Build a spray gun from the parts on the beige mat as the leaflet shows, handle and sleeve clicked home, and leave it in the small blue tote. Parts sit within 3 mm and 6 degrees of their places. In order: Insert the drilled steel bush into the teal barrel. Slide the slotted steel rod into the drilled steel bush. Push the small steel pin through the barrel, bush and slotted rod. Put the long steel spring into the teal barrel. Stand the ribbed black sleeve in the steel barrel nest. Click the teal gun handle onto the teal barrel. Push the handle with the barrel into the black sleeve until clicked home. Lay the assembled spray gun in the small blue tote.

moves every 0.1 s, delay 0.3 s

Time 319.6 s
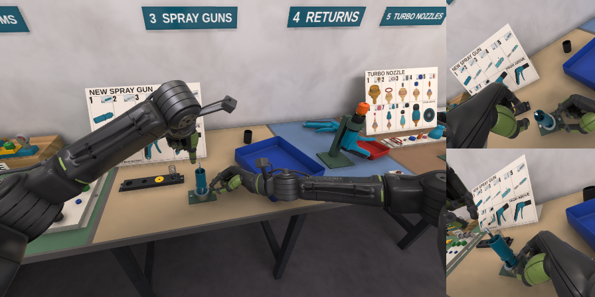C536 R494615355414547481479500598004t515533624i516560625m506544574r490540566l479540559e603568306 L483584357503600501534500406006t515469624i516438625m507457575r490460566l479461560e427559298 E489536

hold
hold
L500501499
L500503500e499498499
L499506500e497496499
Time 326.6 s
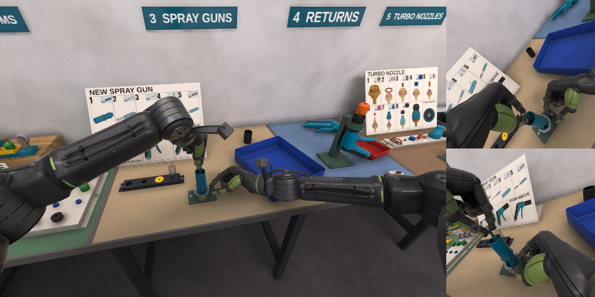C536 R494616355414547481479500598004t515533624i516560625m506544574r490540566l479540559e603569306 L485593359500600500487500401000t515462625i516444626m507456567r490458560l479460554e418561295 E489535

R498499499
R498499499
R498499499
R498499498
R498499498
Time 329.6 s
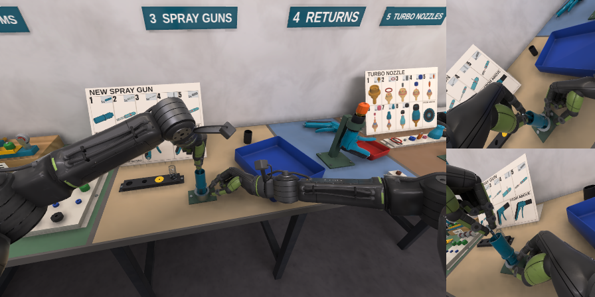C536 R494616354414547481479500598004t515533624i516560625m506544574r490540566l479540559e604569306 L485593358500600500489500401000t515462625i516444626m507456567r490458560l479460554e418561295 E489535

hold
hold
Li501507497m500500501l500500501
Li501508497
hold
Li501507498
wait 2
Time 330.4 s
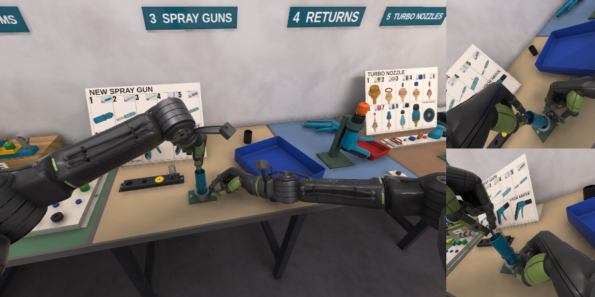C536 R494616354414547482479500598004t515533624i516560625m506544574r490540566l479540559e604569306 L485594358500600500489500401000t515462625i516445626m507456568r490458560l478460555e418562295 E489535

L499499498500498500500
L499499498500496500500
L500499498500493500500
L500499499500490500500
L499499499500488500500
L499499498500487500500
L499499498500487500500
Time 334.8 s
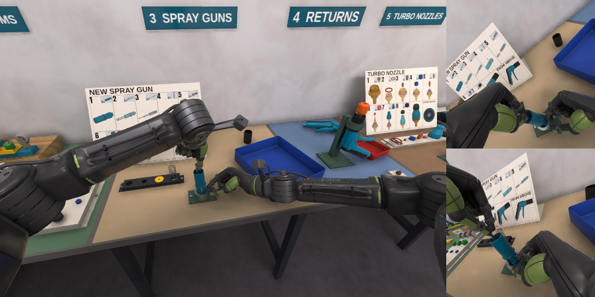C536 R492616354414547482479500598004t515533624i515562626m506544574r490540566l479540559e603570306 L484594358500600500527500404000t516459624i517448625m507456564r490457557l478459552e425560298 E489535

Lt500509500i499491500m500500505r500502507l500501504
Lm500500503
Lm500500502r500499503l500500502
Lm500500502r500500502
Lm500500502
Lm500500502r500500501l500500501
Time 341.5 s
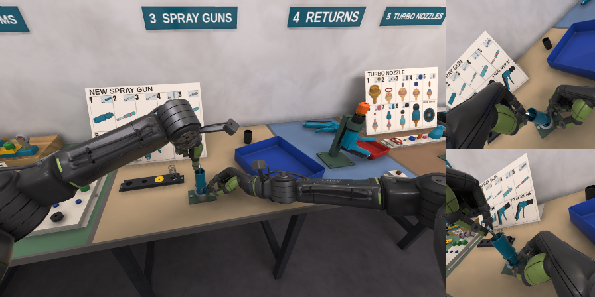C536 R492616354414547482480500598004t515533624i515561626m506544574r490540566l479540559e603570306 L482593358500600500510500401000t515463624i516446625m507456569r490459561l479460556e420561296 E489535

Lr500500502
Lr500500502
hold
Lr500501501
hold
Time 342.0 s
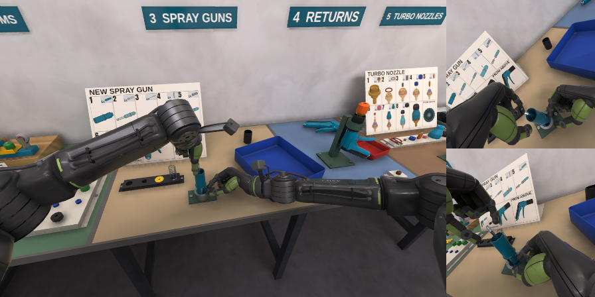C536 R492616354414547482479500598004t515533624i516561625m506544574r490540566l479540559e603570306 L482593358500600500510500401026t515482624i515425625m507456574r490459565l478461560e420561296 E489535

hold
L500499499500499500500
R500499499 L501499499500498500500
R502499500 L502498499500495500500
R503499500 L503498499500493500500
R502499501 L504501500500494500500
R500499502 L503504499500496500500
R499499502 L500507499
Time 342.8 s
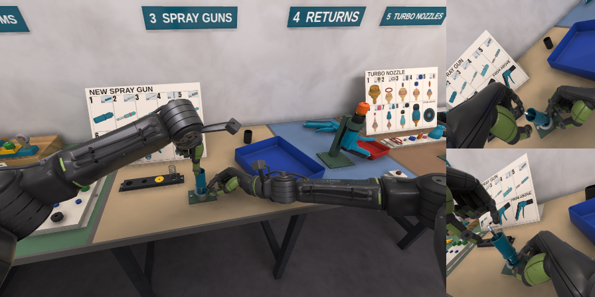C536 R493616354414547482480500598004t515533624i516561625m506544574r490540566l479540559e603570306 L483593358500600500515500401026t515482624i515425625m507456574r490460566l478461560e422561297 E489535

R498499502 L499508499
R498499503 L499508499
R499499503 L499508499
L499508499
R499499500 L499508499
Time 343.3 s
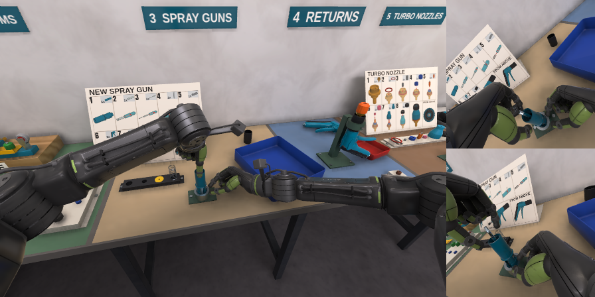C536 R493616356414547482479500598004t515533624i516561625m506544574r490540566l479540559e602570307 L484597358500600500520500402026t515482624i515425625m507456574r490460566l478461560e423563297 E489535

L499505499
L499502499
L500500499
L500500499
hold
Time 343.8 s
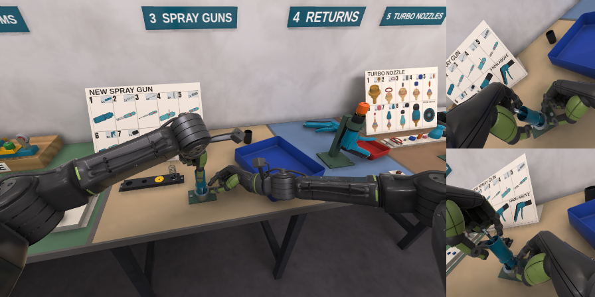C536 R493616357414547482479500598004t515533624i516561625m506544574r490540566l479540559e602570307 L484601358500600500520500402026t515482624i515425625m507456574r490460566l478461560e423565297 E489535

hold
Lt500495500i499504500
hold
Lt500495500i500504500
Lt500495500i500505500
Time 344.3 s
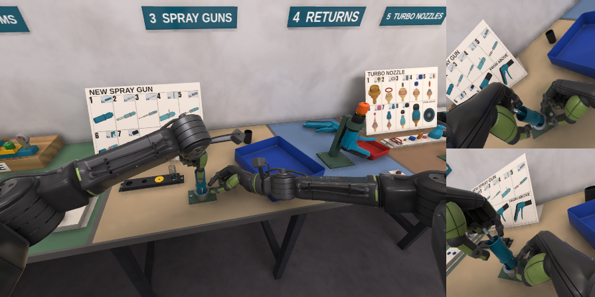C536 R493616357414547482479500598004t515533624i516561625m506544574r490540566l479540559e602570307 L484601358500600500520500402024t515481624i515426625m507456574r490460566l478461560e423565297 E489535

Lt500496500
Lt500496500i500504500
Lt500499500i500501500
Lt500495499i501505499m500500499l500500499
Lt501491498i502510498m500500497r500500497l501500497
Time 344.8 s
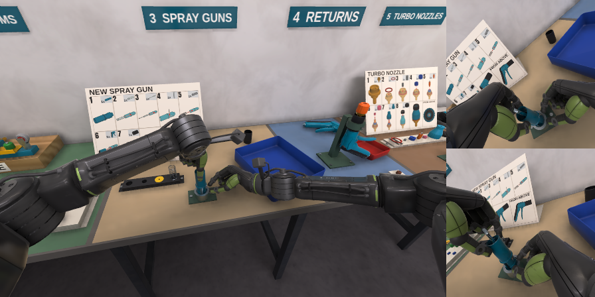C536 R493616357414547482479500598004t515533624i516561625m506544574r490540566l479540559e602570307 L484601358500600500520500402015t515474625i515431626m507456574r490460566l478461560e423565297 E489535

Lt501489497i502512497
Li501511497m500500497r500500497l501499497
Lt501488497i501512497m500500497r500500497l501500498
Lm500500497r500500497l500500498
Lm500500497r500500497l500500498
hold
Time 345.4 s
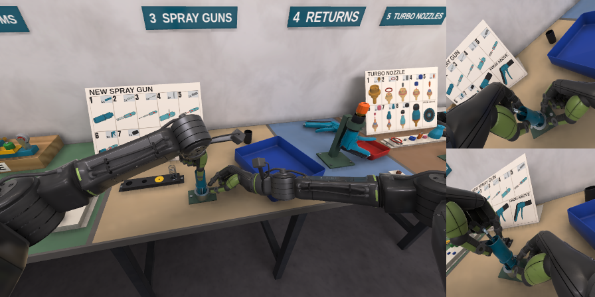C536 R493616357414547482479500598004t515533624i516561625m506544574r490540566l479540559e602570307 L484601358500600500520500402014t515473624i515433625m507456570r490460562l479460556e423565297 E489535

Lm500500497r500499497l500499498
hold
R499499500 L499499499m500500497l500499498
R497498500 Lm500499498r499499499
R496498500 L499500499
R496498500
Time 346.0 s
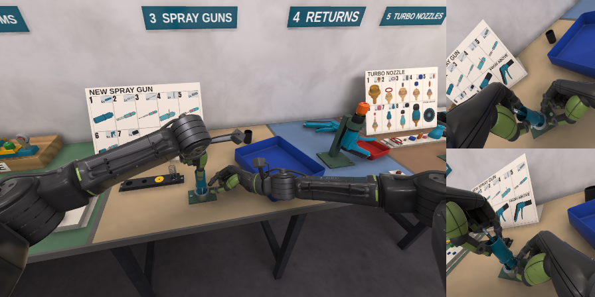C536 R493616357414547482479500598004t515533624i516561625m506544574r490540566l479540559e602570307 L484601358500600500520500402014t515473624i515433625m507456565r491459558l479459553e423565297 E489535

R497499500 Lm500500499r500499499l500499499
R498499499
R498499498
hold
R499499498
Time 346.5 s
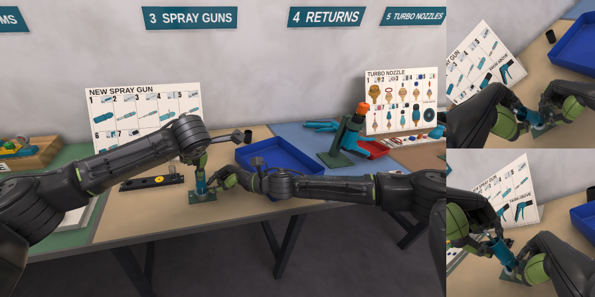C536 R491616358414547482479500598004t515533624i516561625m506544574r490540566l479540559e601570308 L484601358500600500520500402014t515473624i515433625m507455563r490458556l478458551e423565297 E489535

hold
R500499498
hold
R499499498
R499499498
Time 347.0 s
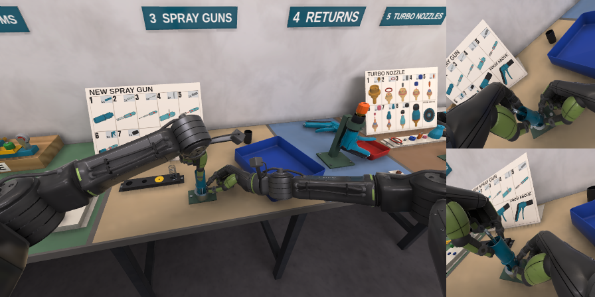C536 R491616357414547482480500598004t515533624i516561625m506544574r490540566l479540559e601570308 L484601358500600500520500402014t515473624i515433625m507455563r490458556l478458551e423565297 E489535

R499499497
hold
hold
Ri500499501
hold
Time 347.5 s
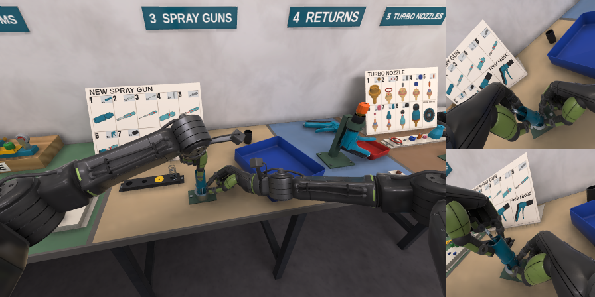C536 R491616357414547482480500598004t515533624i516561625m506544574r490540566l479540559e601570308 L484601358500600500520500402014t515473624i515433625m507455563r490458556l478458551e423565297 E489535

hold
hold
R500498499
Ri500499499
R500498499
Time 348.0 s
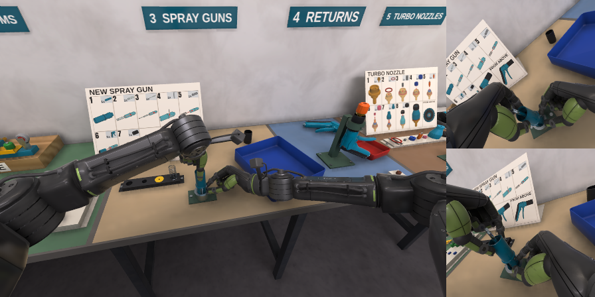C536 R491616356414547482480500598004t515533624i515561626m506544574r490540566l479540559e601570308 L484601358500600500520500402014t515473624i515433625m507455563r490458556l478458551e423565297 E489535

R500497499
hold
hold
R499498499
hold
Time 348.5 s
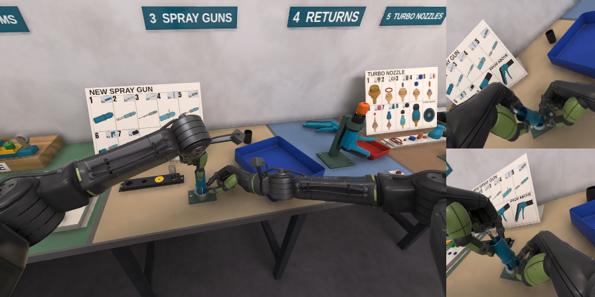C536 R492615357414547482480500598004t515533624i515561625m506544574r490540566l479540559e601569307 L484601358500600500520500402014t515473624i515433625m507455563r490458556l478458551e423565297 E489535

R499499498
hold
R500499498
hold
hold
R499499498
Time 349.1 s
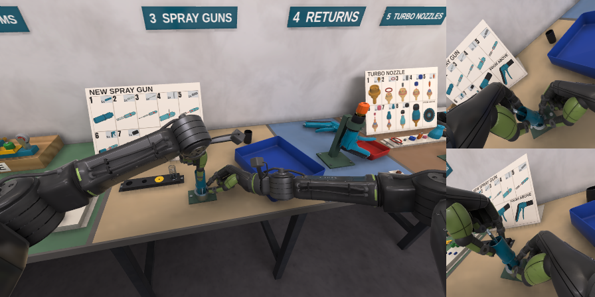C536 R492615356414547482480500598004t515533624i515561625m506544574r490540566l479540559e601569307 L484601358500600500520500402014t515473624i515433625m507455563r490458556l478458551e423565297 E489535

hold
Ri500499500
R500499498
hold
R499499498i500498499
hold
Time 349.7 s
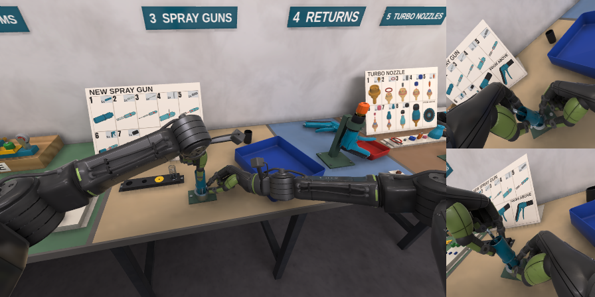C536 R492615356414547482480500598004t515533624i515561626m506544574r490540566l479540559e602569307 L484601358500600500520500402014t515473624i515433625m507455563r490458556l478458551e423565297 E489535

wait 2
Ri500499500
R499498499
R499498500
R499499501
R498499501
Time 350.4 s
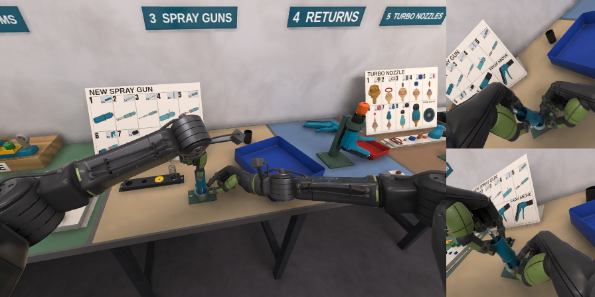C536 R492615356414547482480500598004t515533624i516560625m506544574r490540566l479540559e602569307 L484601358500600500520500402014t515473624i515433625m507455563r490458556l478458551e423565297 E489535

R498498501i500501500
R498498500 Lt503488497i501511497r500499500
R498499500
hold
R499499499
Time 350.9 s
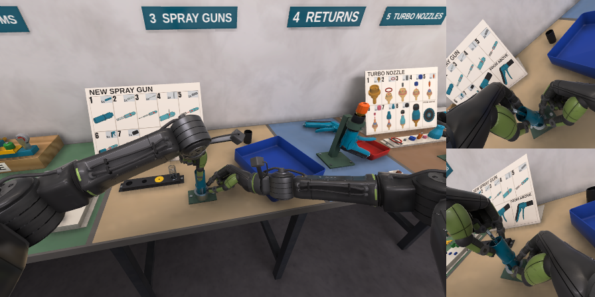C536 R491615357414547482479500598004t515533624i516560625m506544574r490540566l479540559e601569308 L484601358500600500520500402014t515473624i515433625m507455563r490458556l478458551e423565297 E489535

R499499498
hold
hold
R499499498
hold
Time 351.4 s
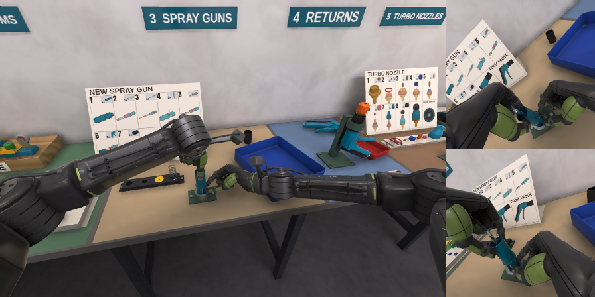C536 R491615357414547482480500598004t515533624i516561625m506544574r490540566l479540559e601569308 L484601358500600500520500402014t516473624i515433625m507455563r490457556l478458551e423565297 E489535

hold
R499499498 Lt501488497
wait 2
Ri500499500
R499499498
hold
Ri500498500
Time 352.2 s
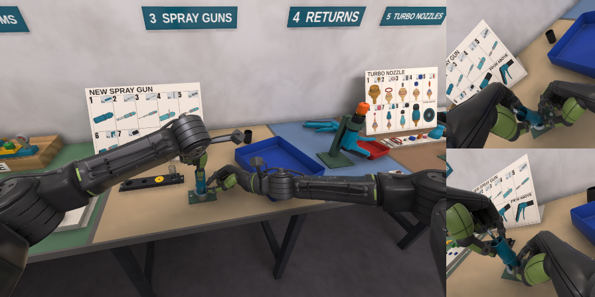C536 R491615356414547482480500598005t515533624i516562625m506544574r490540566l479540559e601569308 L484601358500600500520500402014t516473624i515433625m507455563r490457556l478458551e423565297 E489535

hold
hold
hold
hold
Ri500497500
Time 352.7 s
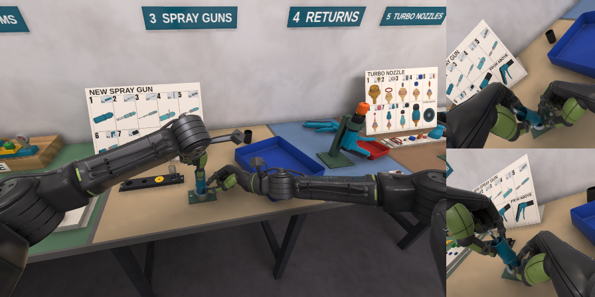C536 R491615356414547482480500598005t515533624i515562626m506544574r490540566l479540559e601569308 L484601358500600500520500402014t516473624i515433625m507455563r490457556l478458551e423565297 E489535

Lt500488497
Ri500497499
R499500498
hold
R500499498
hold
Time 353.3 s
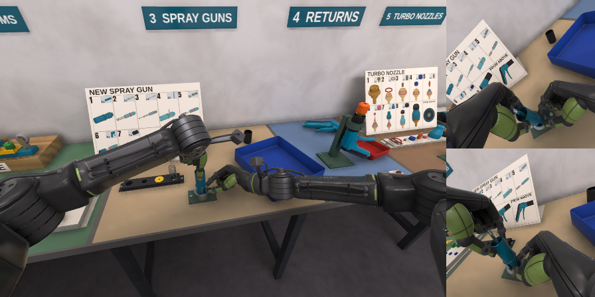C536 R491615356414547482480500598004t515533624i515561626m506544574r490540566l479540559e601569308 L484601358500600500520500402014t515473624i515433625m507455563r490457556l478458551e423565297 E489535

hold
hold
hold
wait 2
Ri500497499
hold
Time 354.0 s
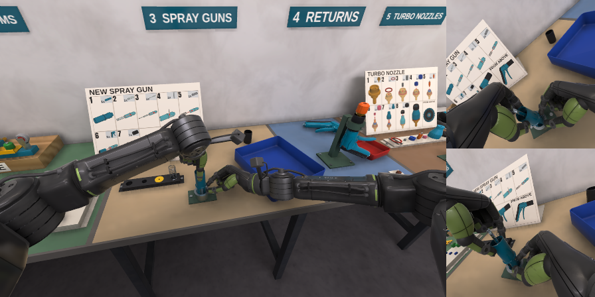C536 R491615356414547482480500598004t515533624i515561625m506544574r490540566l479540559e601569307 L484601358500600500520500402014t514473624i515433625m507455563r490457556l478458551e423565297 E489535

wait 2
R499499498
hold
R500500498
hold
R500499498 Lt503488498
Ri500498499
R499499498
R499499497
hold
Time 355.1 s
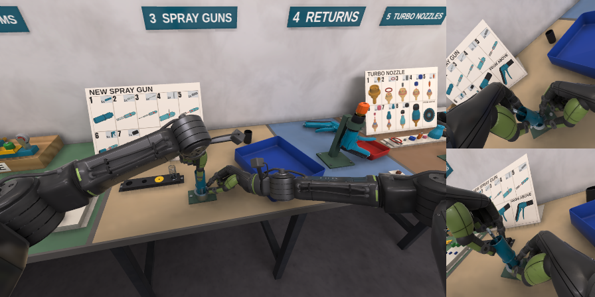C536 R492615356414547482480500598004t515533624i516560625m506544574r490540566l479540559e602569307 L484601358500600500520500402014t515474624i515433625m507455563r490457556l478458551e423565297 E489535

R499499498
R499499498i499500500
hold
R499499498
Ri499500500
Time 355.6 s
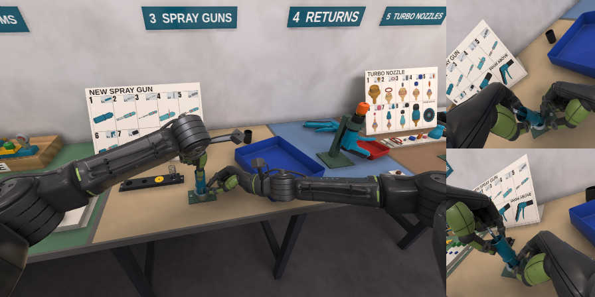C536 R492615355414547482480500598003t515533624i516560625m506544574r490540566l479540559e602570307 L484601358500600500520500402014t515474625i515433625m507455563r490457556l478458551e423565297 E489535

R498500498
hold
R498499498
Ri500500501
hold
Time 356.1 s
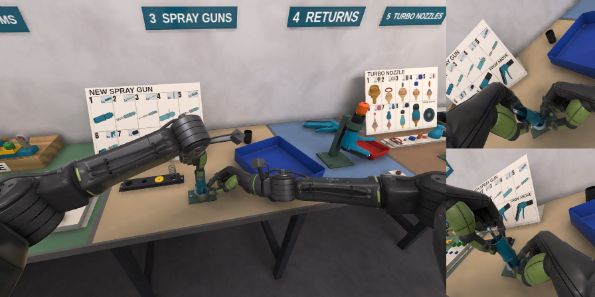C536 R492615355414547482480500598004t515533624i516560625m506544574r490540566l479540559e602570307 L484601358500600500520500402014t515474625i515433625m507455563r490457556l478458551e423565297 E489535

hold
hold
hold
R498500498
R500500498
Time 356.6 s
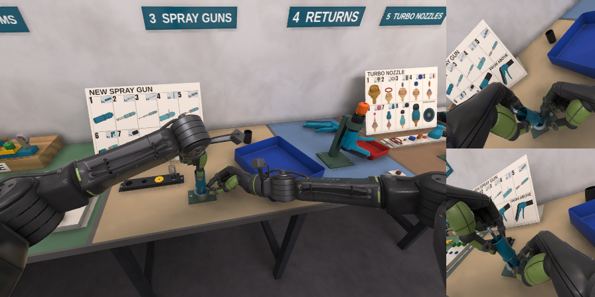C536 R492615355414547482480500598004t515533624i515560626m506544574r490540566l479540559e602570307 L484601358500600500520500402014t515474625i515433625m507455563r490457556l478458551e423565297 E489535

R501500499i500501499
R501500498
hold
R501499497
R500499496
Ri500498500
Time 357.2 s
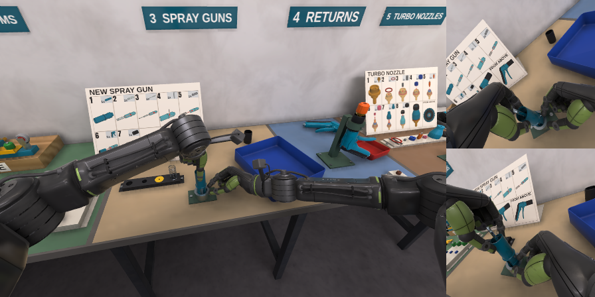C536 R493616355414547482479500598005t515533624i515562625m506544574r490540566l479540559e603570306 L484601358500600500520500402014t515474625i515433625m507455563r490457556l478458551e423565297 E489535

R498500497i500497500 Lt501488497i502510498
R498499498i500496499
hold
R498498499
hold
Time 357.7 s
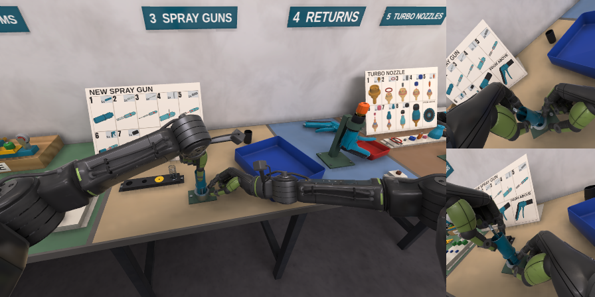C536 R493616354414547482480500598005t515533624i515562626m506544574r490540566l479540559e603571306 L484601358500600500520500402014t515473625i515433625m507455563r490457556l478458551e423565297 E489535

Ri500498500
hold
R498498498
Ri500498500
hold
hold
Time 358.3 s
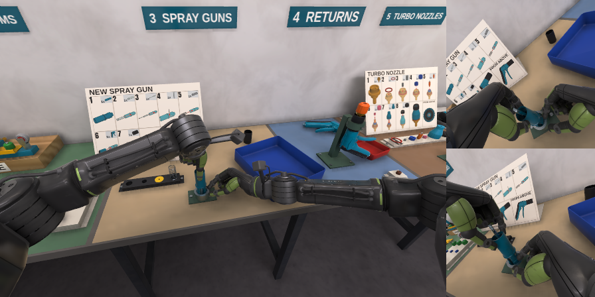C536 R493616354414547482480500598004t515533624i515561625m506544574r490540566l479540559e603570306 L484601358500600500520500402014t515473624i515432625m507455563r490457556l478458551e423565297 E489535

R497498498
hold
hold
R497498498
Ri500499499 Lt503488497
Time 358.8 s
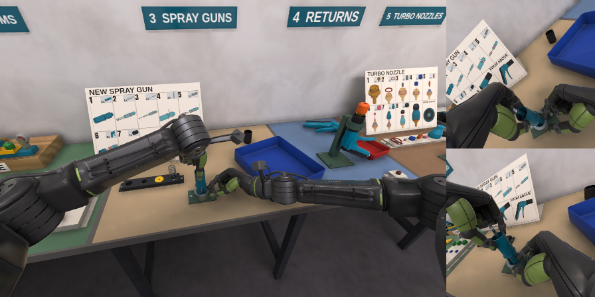C536 R492616354414547482480500598004t515533624i515560626m506544574r490540566l479540559e603571306 L484601358500600500520500402014t515473624i515432625m507455563r490457556l478458551e423565297 E489535

hold
hold
hold
R498498498
R499498498
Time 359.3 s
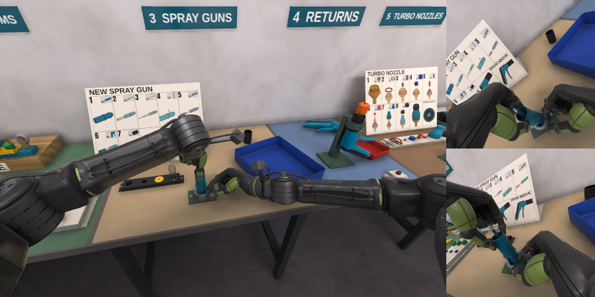C536 R492616354414547482480500598004t515533624i516560625m506544574r490540566l479540559e603571306 L484601358500600500520500402014t515473624i515432625m507455563r490457556l478458551e423565297 E489535

R500498499i500499500
R502498500
R503498501
R503498503
R501499506i500501500
R498499508
R497499508
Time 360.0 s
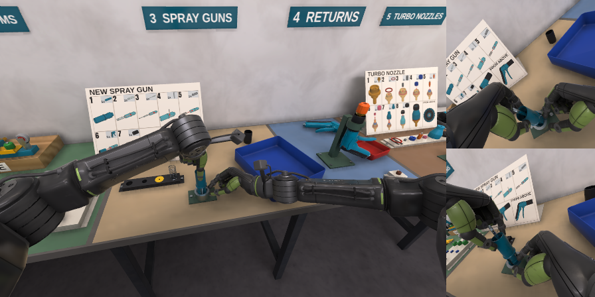C536 R494615354414547482479500598004t515533624i516560625m506544574r490540566l479540559e604570306 L484601358500600500520500402014t516473624i515432625m507455563r490457556l478458551e423565297 E489535

R497499508
R496499506
R496499503
R496499500
R496499499
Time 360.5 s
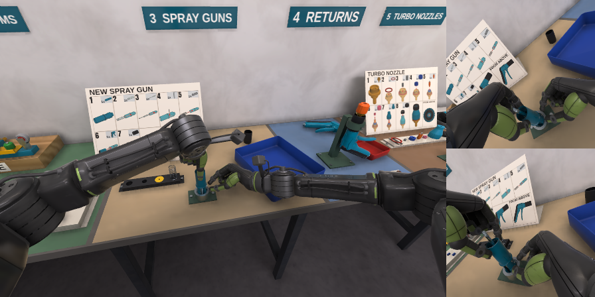C536 R492615359414547482479500598004t515533624i516561625m506544574r490540566l479540559e601569308 L484601358500600500520500402014t516473624i515432625m507455563r490457556l478458551e423565297 E489535

R496499499
hold
hold
hold
hold
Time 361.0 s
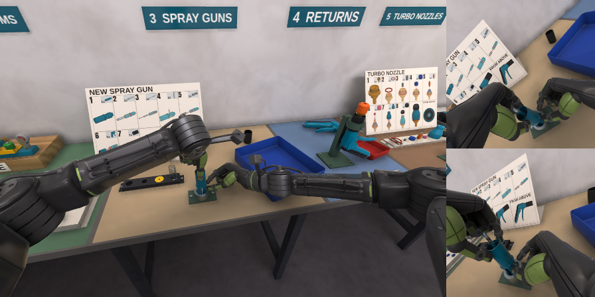C536 R491616359414547482479500598004t515533624i516561625m506544574r490540566l479540559e600569309 L484601358500600500520500402014t516473624i515432625m507455563r490457556l478458551e423565297 E489535

hold
hold
R499499500
hold
hold
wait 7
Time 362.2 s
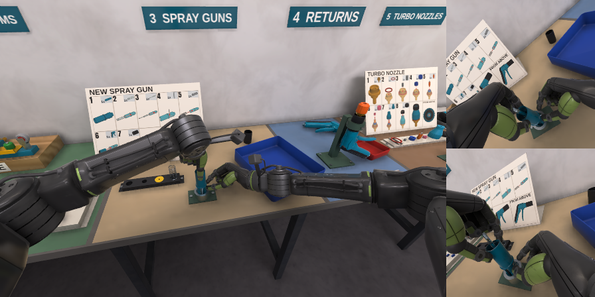C536 R491616359414547482479500598004t515533624i516561625m506544574r490540566l479540559e599569309 L484601358500600500520500402014t516473624i515432625m507455563r490457556l478458551e423565297 E489535

R501499499
hold
R502498500
R503498501
R503498502
R502498503
R500499503
R498499503
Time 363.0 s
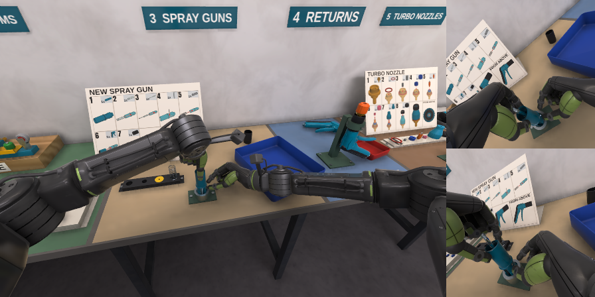C536 R492615360414547482479500598004t515533624i516561625m506544574r490540566l479540559e600568309 L484601358500600500520500402014t516473624i515432625m507455563r490457556l478458551e423565297 E489535

R498499503
R498498502
R498499500
R498499499
R498499498
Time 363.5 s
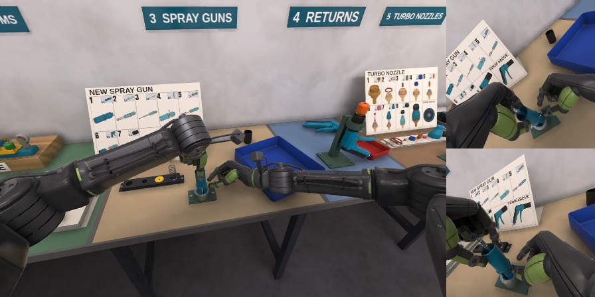C536 R492615362414547482479500598004t515533624i516561625m506544574r490540566l479540559e599567310 L484601358500600500520500402014t516473624i515432625m507455563r490457556l478458551e423565297 E489535

hold
R498499499
R498499499
hold
hold
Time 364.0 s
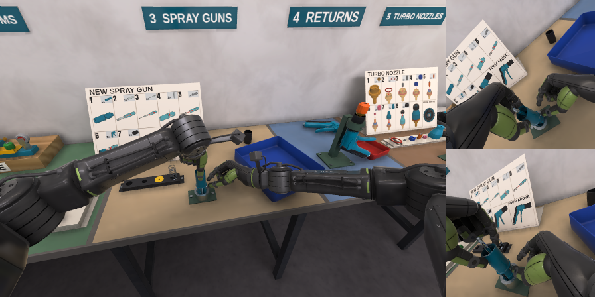C536 R491615362414547482479500598004t515533624i516561625m506544574r490540566l479540559e599568310 L484601358500600500520500402014t516473624i515432625m507455563r490457556l478458551e423565297 E489535

R498499499
Rt500499500
Lt501489497i501512497
hold
hold
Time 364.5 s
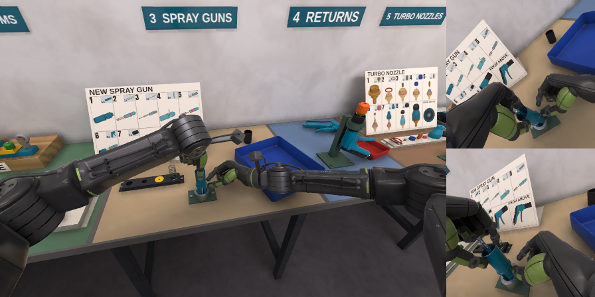C536 R491615362414547482479500598004t515533624i516561625m506544574r490540566l479540559e598568310 L484601358500600500520500402014t516473624i515432625m507455563r490457556l478458551e423565297 E489535

hold
Rt500499501
R498499498
hold
R498499498
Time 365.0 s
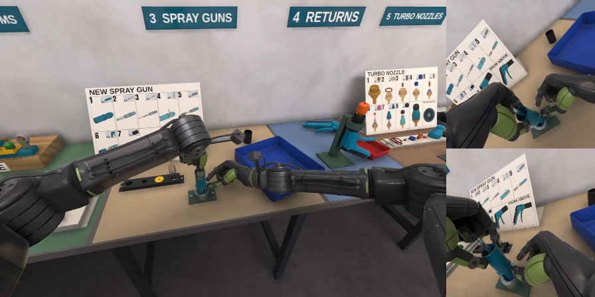C536 R491615362414547482479500598004t515533624i516561625m506544574r490540566l479540559e598568310 L484601358500600500520500402014t516473624i515432625m507455563r490457556l478458551e423565297 E489535

hold
hold
hold
R499499499
R500499499t501498500
R501499499
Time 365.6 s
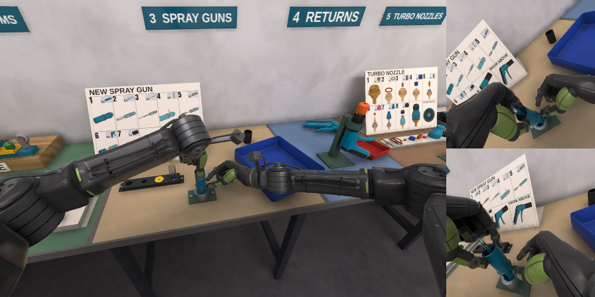C536 R491615362414547482479500598004t514533625i516561625m506544574r490540566l479540559e598568310 L484601358500600500520500402014t516473624i515432625m507455563r490457556l478458551e423565297 E489535

R501497499
R501495500
R500494500t500501500
R499494499
R498496499
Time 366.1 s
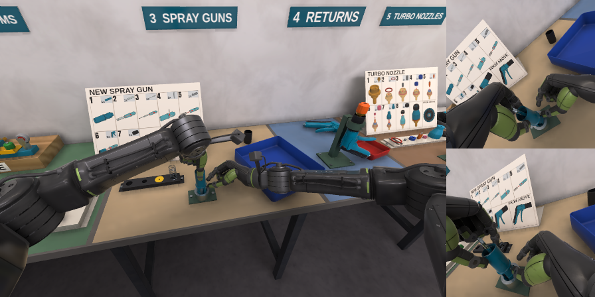C536 R491615362414547482479500598006t515532625i516561625m506544574r490540566l479540559e599567310 L484601358500600500520500402014t516473624i515432625m507455563r490457556l478458551e423565297 E489535

R497498499
R497499498
hold
R499499499
Lt500489497
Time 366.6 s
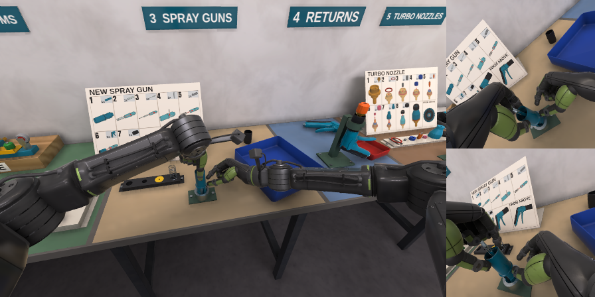C536 R491613362414547482479500598005t515532625i516561625m506544574r490540566l479540559e598566310 L484601358500600500520500402014t516473624i515432625m507455563r490457556l478458551e423565297 E489535

R498500499
hold
hold
hold
R499500499
hold
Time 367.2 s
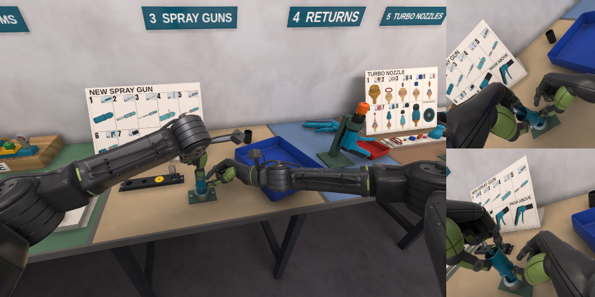C536 R490613362414547482479500598005t515533625i516561625m506544574r490540566l479540559e598566310 L484601358500600500520500402014t515473624i515432625m507455563r490457556l478458551e423565297 E489535

hold
hold
R500499499t500500499
R500500499
hold
